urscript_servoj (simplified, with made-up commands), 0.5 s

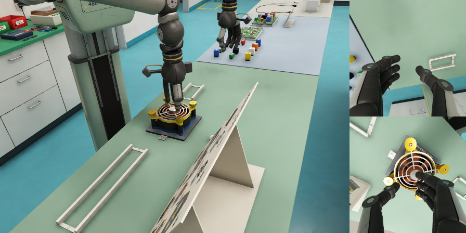R joints 99 8 -111 91 -69 11 21, 499 6 109, -4 2 -100, -88 47 4, 34, tips 0 -27 145, 23 25 147, 0 25 147, -23 25 146. L joints 130 80 -132 129 -83 4 -128, 370 395 162, -1 -2 -100, 10 -99 2, 34, tips 0 27 145, 23 -25 147, 0 -25 147, -23 -25 146. Torso joints 751. Base. Camera 1149 -475 573, -68 49 -54, 62 78 -8
right: servoj([1.7338, 0.1394, -1.9432, 1.5948, -1.2039, 0.1884, 0.3735])
right: rq_move(185)
right: set_thumb([0.000, -0.027, 0.145])
right: set_index([0.023, 0.025, 0.147])
right: set_middle([0.000, 0.025, 0.147])
right: set_ring([-0.023, 0.025, 0.146])
left: servoj([2.2679, 1.3918, -2.3124, 2.2436, -1.4494, 0.0712, -2.2283])
left: rq_move(186)
left: set_thumb([0.000, 0.027, 0.145])
left: set_index([0.023, -0.025, 0.147])
left: set_middle([0.000, -0.025, 0.147])
left: set_ring([-0.023, -0.025, 0.146])
set_torso([0.751])
set_base([0.000, 0.000, 0.0000])

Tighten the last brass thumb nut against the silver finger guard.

right: servoj([1.6811, 0.1387, -1.9606, 1.4081, -1.2030, 0.2005, 0.4277])
right: set_thumb([0.000, -0.028, 0.145])
left: servoj([2.2687, 1.3931, -2.3123, 2.2446, -1.4504, 0.0711, -2.2283])
left: rq_move(187)
left: set_thumb([0.000, 0.026, 0.145])
left: set_index([0.023, -0.024, 0.146])
set_base([0.000, 0.000, 0.0002])
